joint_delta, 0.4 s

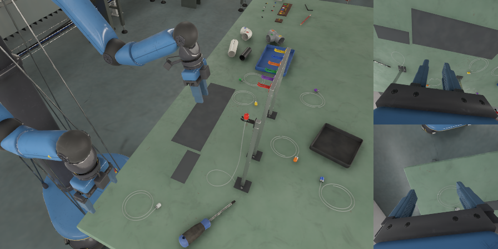R joints 0 13 102 0 -115 0, 503 -216 89, 0 0 -100, 0 100 0, 94. L joints -1 30 90 0 -107 1, 641 206 175, 24 0 -97, 1 100 0, 34. Torso joints 744. Camera 902 -429 766, -31 61 -73, 91 42 -3

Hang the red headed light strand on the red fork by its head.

L435564476477553551500
